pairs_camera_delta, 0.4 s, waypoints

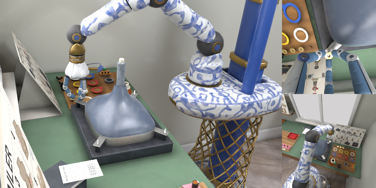R -254 6 1304, -7 89 46, -29 42 -86, 19, tips 0 -19 146, 15 8 146, -15 8 146. Base. Camera 711, 8 -89 -46

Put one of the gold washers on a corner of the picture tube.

position x=+1 y=+1 z=+1 grip=-14 thumb thumb_x=+0 thumb_y=+3 thumb_z=-1 index index_x=-6 index_y=-3 index_z=-3 middle middle_x=+5 middle_y=-2 middle_z=-2 | base forward=+0 left=+0 turn_left=+0.0
